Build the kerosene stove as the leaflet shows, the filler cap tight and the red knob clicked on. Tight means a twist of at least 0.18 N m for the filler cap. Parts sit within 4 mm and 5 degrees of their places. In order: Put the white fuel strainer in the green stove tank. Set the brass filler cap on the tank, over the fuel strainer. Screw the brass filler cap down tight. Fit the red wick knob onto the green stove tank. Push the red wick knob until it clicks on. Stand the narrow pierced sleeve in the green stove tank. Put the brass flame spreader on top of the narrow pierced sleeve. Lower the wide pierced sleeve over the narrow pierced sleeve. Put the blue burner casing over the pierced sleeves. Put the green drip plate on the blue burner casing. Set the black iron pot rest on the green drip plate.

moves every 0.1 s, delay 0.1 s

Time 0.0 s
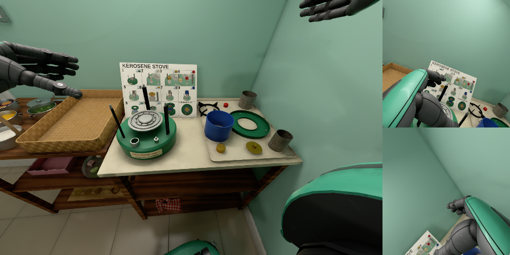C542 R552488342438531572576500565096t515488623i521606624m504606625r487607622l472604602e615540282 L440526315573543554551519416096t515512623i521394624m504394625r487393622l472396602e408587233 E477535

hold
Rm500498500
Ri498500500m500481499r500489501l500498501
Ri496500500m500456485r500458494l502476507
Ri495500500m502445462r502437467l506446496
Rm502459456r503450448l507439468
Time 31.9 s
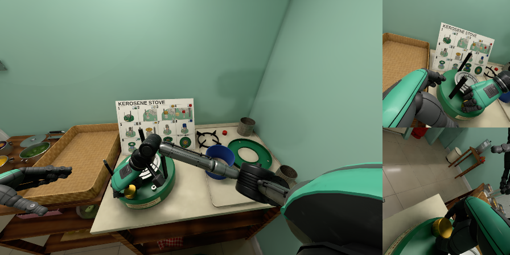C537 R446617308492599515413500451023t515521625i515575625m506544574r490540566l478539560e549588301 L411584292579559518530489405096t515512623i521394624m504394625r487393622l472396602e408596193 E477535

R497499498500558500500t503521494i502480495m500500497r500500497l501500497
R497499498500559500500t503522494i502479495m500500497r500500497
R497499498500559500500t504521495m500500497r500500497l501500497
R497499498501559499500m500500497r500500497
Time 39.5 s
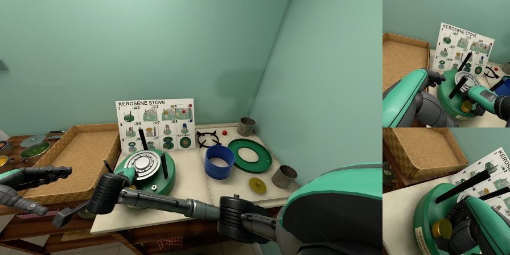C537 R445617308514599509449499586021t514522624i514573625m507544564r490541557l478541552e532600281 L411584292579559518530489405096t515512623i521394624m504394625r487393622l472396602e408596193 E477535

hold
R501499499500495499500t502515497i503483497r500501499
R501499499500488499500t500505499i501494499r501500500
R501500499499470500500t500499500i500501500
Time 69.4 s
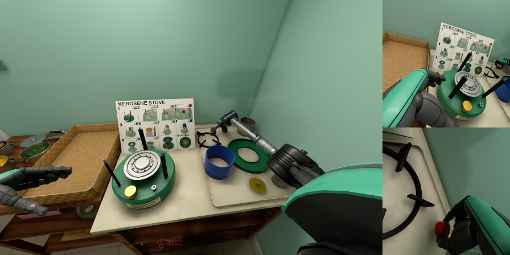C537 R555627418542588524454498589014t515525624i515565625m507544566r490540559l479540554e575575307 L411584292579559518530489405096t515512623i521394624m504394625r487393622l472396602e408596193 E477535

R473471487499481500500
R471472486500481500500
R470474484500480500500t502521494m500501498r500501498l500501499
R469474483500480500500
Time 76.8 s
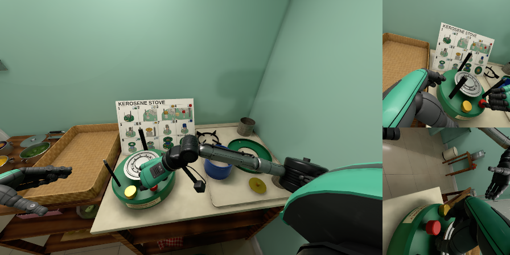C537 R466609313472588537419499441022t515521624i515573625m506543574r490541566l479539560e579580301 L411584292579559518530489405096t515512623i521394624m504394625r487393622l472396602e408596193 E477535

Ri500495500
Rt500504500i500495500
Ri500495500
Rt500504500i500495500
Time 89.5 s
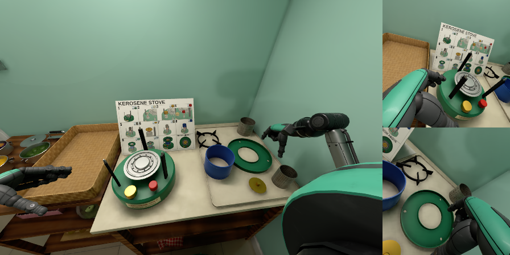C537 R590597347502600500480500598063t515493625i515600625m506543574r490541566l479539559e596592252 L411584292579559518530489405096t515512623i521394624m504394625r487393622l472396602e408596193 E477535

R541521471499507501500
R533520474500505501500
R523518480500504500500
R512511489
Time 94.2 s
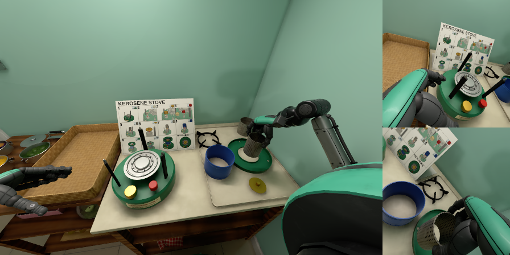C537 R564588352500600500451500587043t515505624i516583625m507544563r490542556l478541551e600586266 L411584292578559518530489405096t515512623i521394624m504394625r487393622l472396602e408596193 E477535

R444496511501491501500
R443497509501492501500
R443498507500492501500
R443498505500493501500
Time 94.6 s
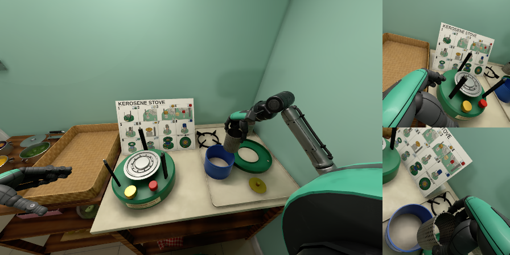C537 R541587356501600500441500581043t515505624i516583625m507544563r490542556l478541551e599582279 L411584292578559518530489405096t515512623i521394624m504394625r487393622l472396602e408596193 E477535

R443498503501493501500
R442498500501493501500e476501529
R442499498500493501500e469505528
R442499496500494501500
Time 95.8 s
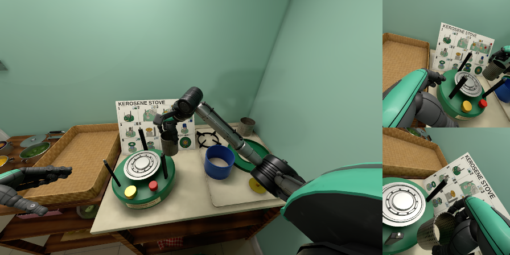C537 R472586346500600501424500566043t515506624i516583625m507544563r490542556l478541551e558584305 L411584292578559518530489405096t515512623i521394624m504394625r487393622l472396602e408596193 E477535

R450499477500497501500
R456500477
R464502479500498500500
R474503485
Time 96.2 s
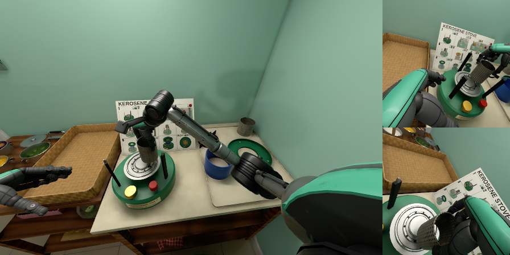C537 R454587337500600500422500563043t515505624i516583625m507544563r490542556l478541551e543583306 L411584292578559518530489405096t515512623i521394624m504394625r487393622l472396602e408596193 E477535

R484505490
R492505494
R497504497t502519499i501482498m500501499r500501499
hold
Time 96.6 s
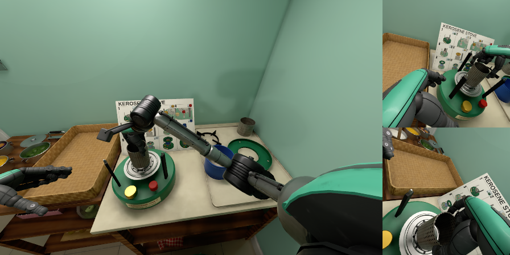C537 R449589334500600501422500562043t515505624i515583625m507544563r490542556l478541551e540584305 L411584292578559518530489405096t515512623i521394624m504394625r487393622l472396602e408596193 E477535

hold
hold
R500502501501500500500
R500506502502501499500
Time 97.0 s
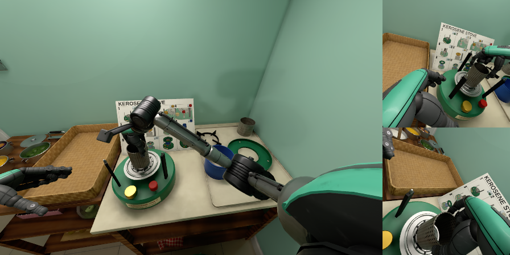C537 R449589334500600501422499563044t516505624i515583625m506545563r490543556l478541551e540584305 L411584292579559518530489405096t515512623i521394624m504394625r487393622l472396602e408596193 E477535

R500509502
R500510501
R500509500
R500507500
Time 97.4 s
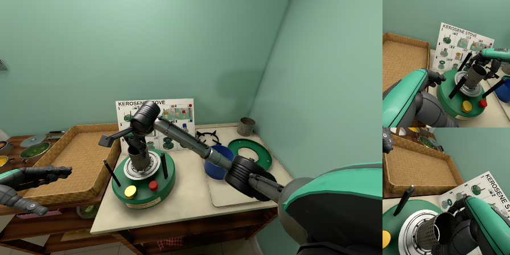C537 R449593335501600502423499563044t516505624i515583625m506545563r490543556l478541551e541585304 L411584292579559518530489405096t515512623i521394624m504394625r487393622l472396602e408596193 E477535

hold
R500501500
hold
Rt500519499
Rt500514500i501486499
R500500500500501500500t500505500i500495500
R500500500500502500500t500499500i500501500
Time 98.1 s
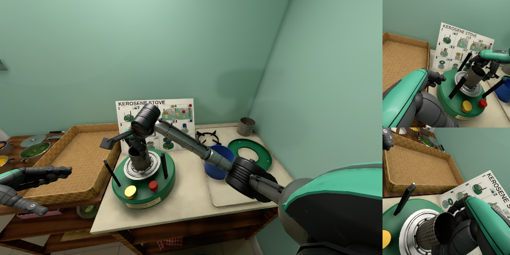C537 R449594335501600502423499564045t516505624i515584625m506545563r490543556l478541551e541585304 L411584292579559518530489405096t515512623i521394624m504394625r487393622l472396602e408596193 E477535

R500500499500501500500t500499500i500501500
R500499499500499500500t500499500i500502500
Rt500498500i500502500
R501497501500501500500t500495500i500507500m500499502r500499501l500499501
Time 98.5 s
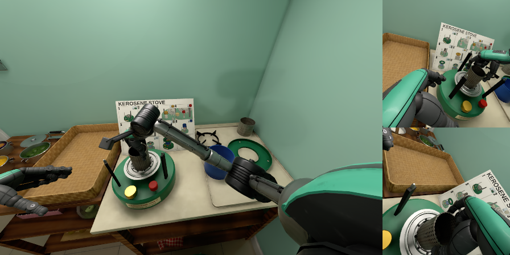C537 R449594335501600502423499564048t516503624i515586625m506545563r490543556l478541551e541585304 L411584292579559518530489405096t515512623i521394624m504394625r487393622l472396602e408596193 E477535

R501487500500500500500t500492500i500510500m500499505r500497503l500499504
R500476500t499495500m500500506r500498506l500499503
R500480500t499499500m500500506r500499504l501499506
R500492500500499500500m500500506r500500503l501499504
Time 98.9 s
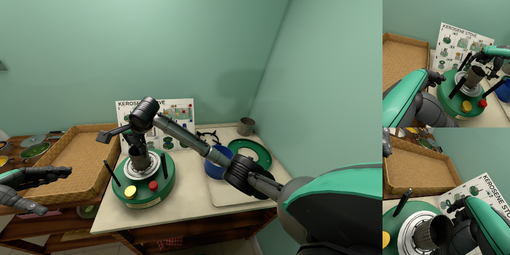C537 R449587335501600502423499563059t515496624i515596625m506544569r490540561l478540555e539583306 L411584292579559518530489405096t515512623i521394624m504394625r487393622l472396602e408596193 E477535

R500499500m500499505r500500502l501499504
Rr500500502
R502499501t500503500i500497500m500500502r500500504
R509495506500501500500t500508500i500492500
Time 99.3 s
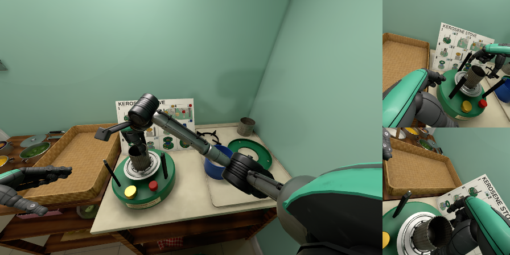C537 R449587335501600502422499563056t515498624i515595625m506544574r490540564l479539559e539583306 L411584292579559518530489405096t515512623i521394624m504394625r487393622l472396602e408596193 E477535

R518491512499502501500t500512500i500488500
R530493519498504502500t500511500i500489500
R541499524497507503500t500511500i500489500
R548503524496508503500t500510500i500488500
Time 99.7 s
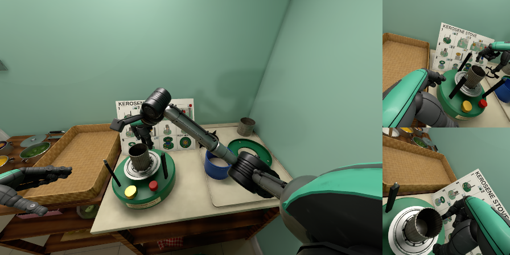C537 R460585342498600500426499567036t515511625i515581626m506544574r490540566l479539559e547583306 L411584292579559518530489405096t515512623i521394624m504394625r487393622l472396602e408596193 E477535

R551506522496508504500t500510500i500488500
R552509520496509504500t500509500i500495500
R552511518496510504500t500498500i500498500
R552511515496510504500t501503499i501492499m500500499r500500499
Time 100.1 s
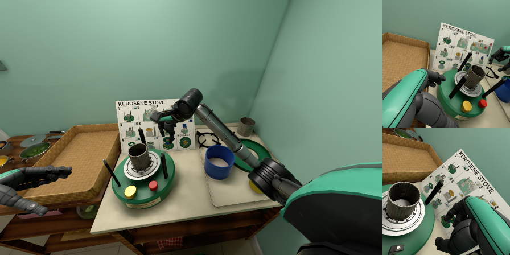C537 R478587349493600495434499575021t515521625i515572626m507544574r490540566l479539559e560586303 L411584292579559518530489405096t515512623i521394624m504394625r487393622l472396602e408596193 E477535

R553512512496510504500t500501500i500497500m499500500r500501500
R554513510496510505500t500505500r500501500
R554514508496510505500t500504500i500498500r500501500
R554514505496511505500t500502500i500501500r500499500
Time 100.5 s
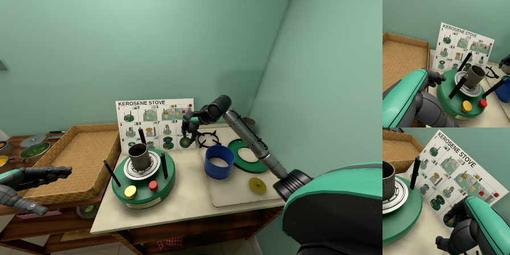C537 R503593354483598491447499585017t515523624i516568626m506544574r490541566l479539559e581588291 L411584292579559518530489405096t515512623i521394624m504394625r487393622l472396602e408596193 E477535

R554514502496511505500r500499500
R554515499497511506500i499502500m501500500e526506460
R554515496497512506500e520508456
R554516494497512507500
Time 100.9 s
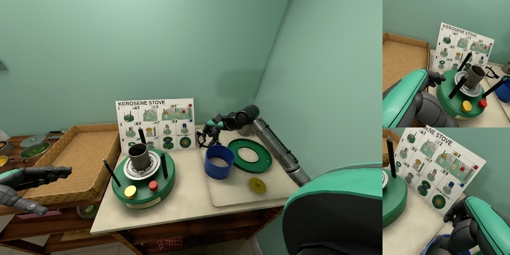C537 R525599354473596490461499592017t515524624i515569625m506544574r490540566l479539559e592590275 L411584292579559518530489405096t515512623i521394624m504394625r487393622l472396602e408596193 E477535

R554516492497512507500
R553517489497513507500
R552517486497513507500
R551517484498514508500
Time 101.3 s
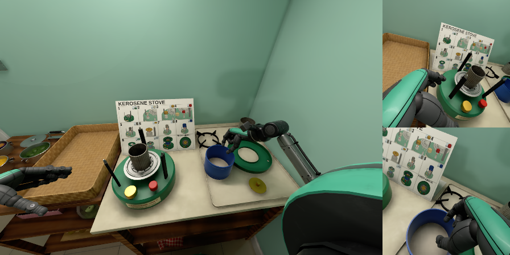C537 R546606350461592493479499598017t515524624i515569625m507544574r490540566l479539559e595593255 L411584292579559518530489405096t515512623i521394624m504394625r487393622l472396602e408596193 E477535

R551518482498514508500
R550518479499514508500
R548518477499514508500
R547518474499514509500
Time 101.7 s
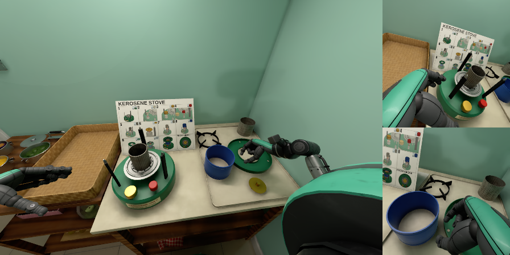C537 R566613342449586500499499600017t515524624i515569625m507544574r490540566l479539559e590595236 L411584292579559518530489405096t515512623i521394624m504394625r487393622l472396602e408596193 E477535

R545519472500515509500
R543521470501515509500e482496461
R539521469501515509500e493486460
R531521473501511507500e501482467
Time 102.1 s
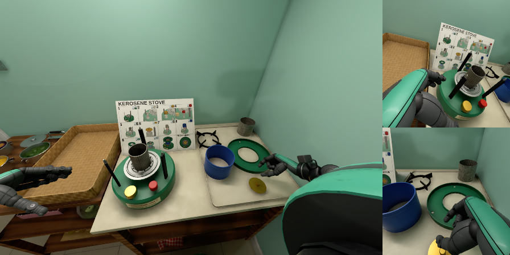C537 R584621331439578513520499598017t515524624i515569625m507544574r490540566l479539559e584593220 L411584292579559518530489405096t515512623i521394624m504394625r487393622l472396602e408596193 E477535

R521519479501507504500e498489479
R510512489
R503505496
hold
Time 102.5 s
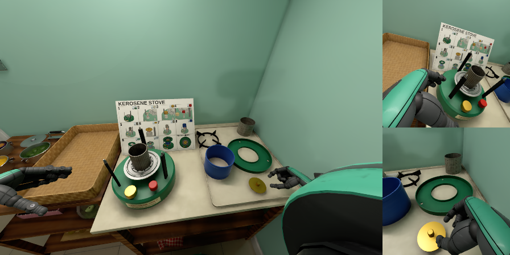C537 R589626325438576518526499596017t515524624i515569625m507544574r490540566l479539559e583590215 L411584292579559518530489405096t515512623i521394624m504394625r487393622l472396602e408596193 E477535

hold
hold
hold
R491509503e505495497
R482517505e511490495
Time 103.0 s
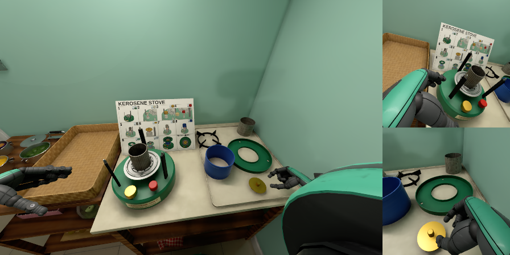C537 R588627326438576518526499597017t515524624i515569625m507544574r490540566l479539559e584589214 L411584292578559518530489405096t515512623i521394624m504394625r487393622l472396602e408596193 E477535

R480521504e512489496
R483519503e510491498
R488514503e508494500
R492510502e506496501
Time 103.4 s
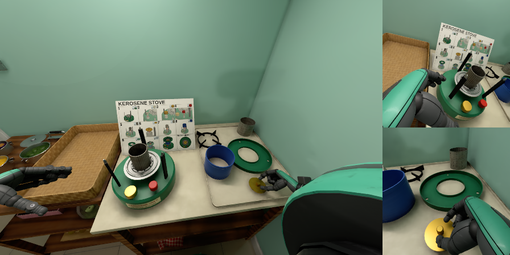C537 R581635327438576517526499597017t515524624i515569625m507544574r490540566l479539559e588586214 L411584292578559518530489405096t515512623i521394624m504394625r487393622l472396602e408596193 E477535

R496505501e503498500
hold
hold
hold
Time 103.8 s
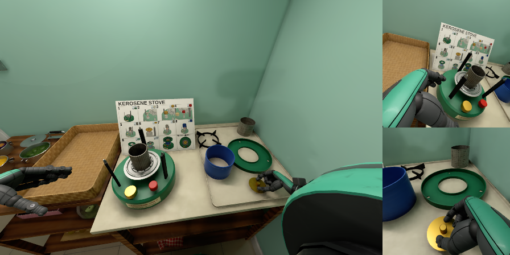C537 R580636327438576517526499596017t515524624i515569625m507544574r490540566l479539559e589585214 L411584292579559518530489405096t515512623i521394624m504394625r487393622l472396602e408596193 E477535

Rt499505500i500495500
R500500500
Rt500505500i500494500
Rt500505500i501494500
Rt500504500i501494500
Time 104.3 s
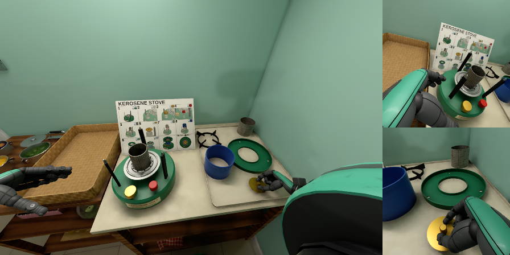C537 R580636327438576517526499596008t515530624i515563626m507544574r490540566l479539559e589585214 L411584292579559518530489405096t515512623i521394624m504394625r487393622l472396602e408596193 E477535

Rt500504500i501494500
Rt500505500i501494500
Rt500503499i501496499
Rt500506498i501494497m500500497r500500498l500501498
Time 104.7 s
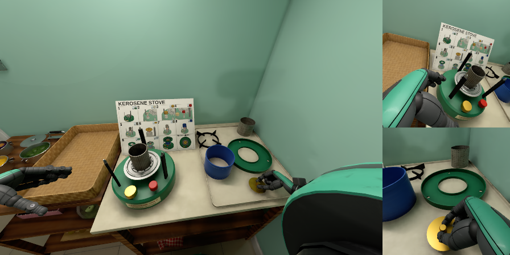C537 R580636327438576517526499596004t516532625i516559626m507544574r490540566l479539559e589585214 L411584292579559518530489405096t515512623i521394624m504394625r487393622l472396602e408596193 E477535

Rt500505498i500495498r500500497
Rt500504499i500496499m500500497r500500497l501500497
Ri500496499m500500497r500500497l500500498
Rm500500497r500501498l500500498
hold
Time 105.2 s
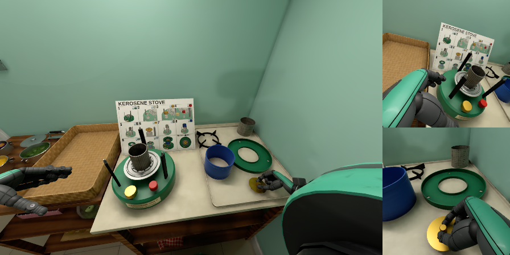C537 R580636327438576517526499596004t515532625i516559626m507544570r490540562l479540556e589585214 L411584292579559518530489405096t515512623i521394624m504394625r487393622l472396602e408596193 E477535

hold
R500493500
R499485501
R497474504500497500500
R493466508500493500500
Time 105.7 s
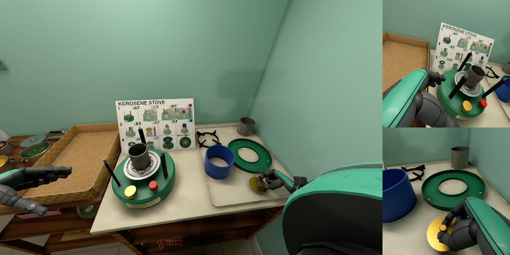C537 R580632328437576517526499597004t515532625i516559626m507544569r490541561l478540555e590584214 L411584292579559518530489405096t515512623i521394624m504394625r487393622l472396602e408596193 E477535

R485460514500490500500
R478458519500489500500
R471460523500488500500
R465464525500488500500t501505498r500501499
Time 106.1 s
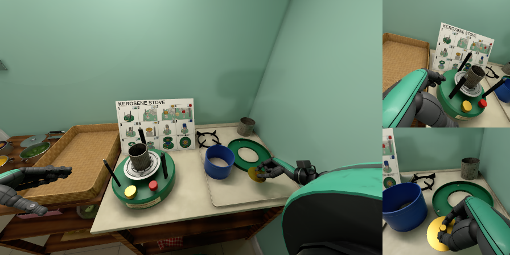C537 R573616333436576509512499599004t515532625i516559626m507544569r490541561l478540555e599582222 L411584292578559518530489405096t515512623i521394624m504394625r487393622l472396602e408596193 E477535

R460469526500488500500t501506498i501495498m500500499l501501499
R458472525500489500500t500507498i501493498m500500498r500501498
R455476523500489501500
R453478522500489501500l500500499e514492548
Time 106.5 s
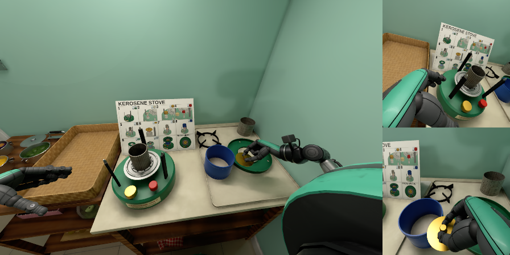C537 R556604343436577497496500600004t515532624i516558626m507544567r490542560l479541554e606581240 L411584292578559518530489405096t515512623i521394624m504394625r487393622l472396602e408596193 E477535

R451481520500489500500
R450482518500489500500
R448483515501490500500
R447484512501490501500
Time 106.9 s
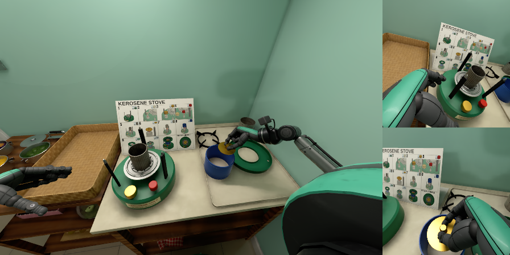C537 R536596351437576487479500598004t515532624i516558626m507544567r490542559l479540554e610575261 L411584292578559518530489405096t515512623i521394624m504394625r487393622l472396602e408596193 E477535

R446485509501490501500
R446486507500490501500
R445487504500491500500
R445487501500491501500
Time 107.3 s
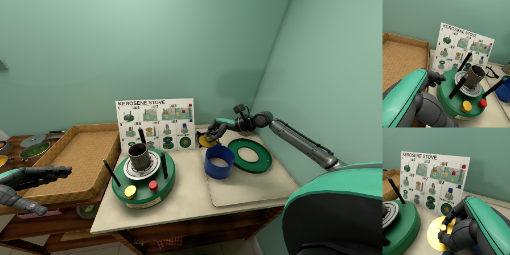C537 R514590354440577478466500594004t515532624i516558626m507544567r490542559l479540554e607568282 L411584292578559518530489405096t515512623i521394624m504394625r487393622l472396602e408596193 E477535

R444488498501491501500
R443488495501490501500
R443488492501490501500
R444489490500491501500t502507499i501494498
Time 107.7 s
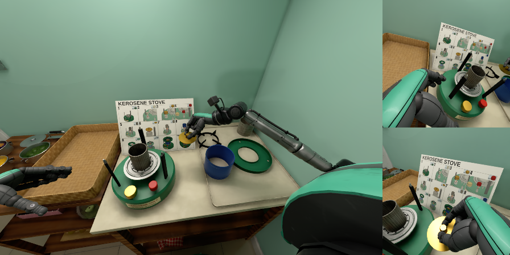C537 R492585353443577470453500588004t515532624i516558626m507544567r490542559l479540554e592575295 L411584292578559518530489405096t515512623i521394624m504394625r487393622l472396602e408596193 E477535

R445490486500492500500
R447490484500492500500
R448491480501491501500
R450493479500492501500
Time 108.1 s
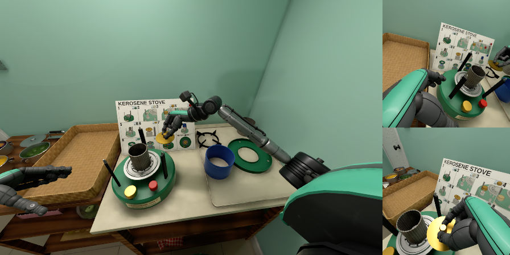C537 R470582347447577463443500582004t516532625i516559626m507544567r490542559l479540554e575579304 L411584292578559518530489405096t515512623i521394624m504394625r487393622l472396602e408596193 E477535

R456495478500493500500
R464497480500495500500
R475501485501497500500t500505498i501494498
R484503489t500505499i501495499
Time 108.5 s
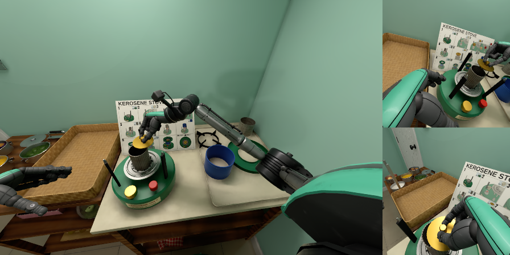C537 R453580338451577458435500576004t516532625i516559626m507544567r490542559l479540554e563580308 L411584292578559518530489405096t515512623i521394624m504394625r487393622l472396602e408596193 E477535

R492504494500499501500m500500501r500500501l500500501
R497503497
hold
hold
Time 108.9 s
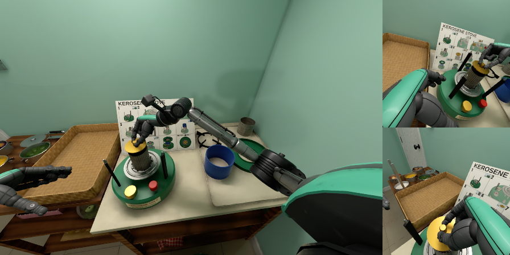C537 R450582336451576458434499575004t515532625i516559626m507544568r490542560l478540554e561581307 L411584292578559518530489405096t515512623i521394624m504394625r487393622l472396602e408596193 E477535

hold
R501503500500501499500
R502506500
R502510500
R501511500
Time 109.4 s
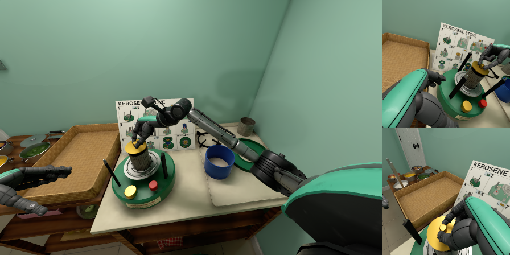C537 R450583336451577458435500576004t515532625i516559626m507544568r490542560l478540554e562581306 L411584292579559518530489405096t515512623i521394624m504394625r487393622l472396602e408596193 E477535

R500510500
R500507499
hold
R500501500
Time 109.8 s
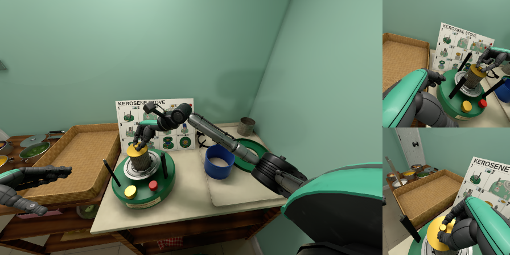C537 R450587336451577458435500576004t516532625i516559626m507544568r490542560l478540554e562582305 L411584292579559518530489405096t515512623i521394624m504394625r487393622l472396602e408596193 E477535

hold
hold
R500501500500501499500t500504499i500496499
R500501500499502499500t500501500i500499500
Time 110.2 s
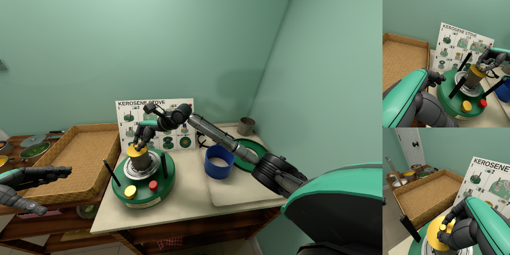C537 R450587336451577459435500576004t516532625i516559626m507544568r490542560l478540554e562582306 L411584292579559518530489405096t515512623i521394624m504394625r487393622l472396602e408596193 E477535

R500500500500500499500t500499500i500501500
Rt500499500
R500500500500500500500t500498500i500502500
R500498500499501500500t500497500i500503500
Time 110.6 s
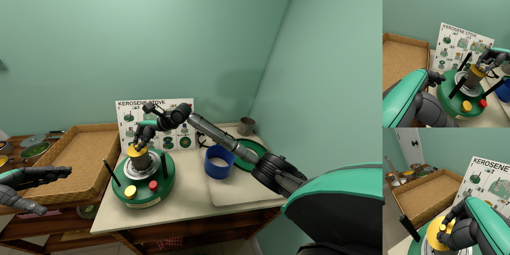C537 R450587336452577459436501576006t516530625i516560626m507544568r490542560l478540554e562582306 L411584292579559518530489405096t515512623i521394624m504394625r487393622l472396602e408596193 E477535

R501488500500500500500t499494500i499508500m500500501r500500501l500500501
R505478502501500501500t499490499i499512499m500500502r500500502l500500502
R522480509501506500500t499487499i499515499
R539489517501513499500t500485500i500516500m499500502r500500502l500500502
